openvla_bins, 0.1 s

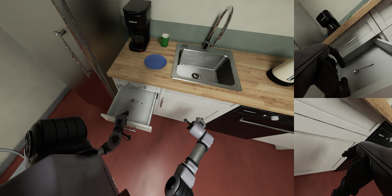R 378 210 801, 2 41 91, 81 -54 23, 96, tips 15 -12 123, 26 105 124, 5 106 125, -16 106 122, -40 102 103. L -160 151 781, 6 -4 100, -11 99 5, 12, tips 15 -27 109, 23 -66 110, 5 -43 74, -11 -40 66, -27 -38 59. Base. Camera 1519, 0 -50 -86

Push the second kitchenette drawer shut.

128 128 128 128 128 128 255 128 128 128 128 128 128 128 128 128 128 128 128 128 128 128 123 146 128 134 129 129 32 128 128 128 128 128 128 128 128 128 128 128 128 128 128 128 128 128 128
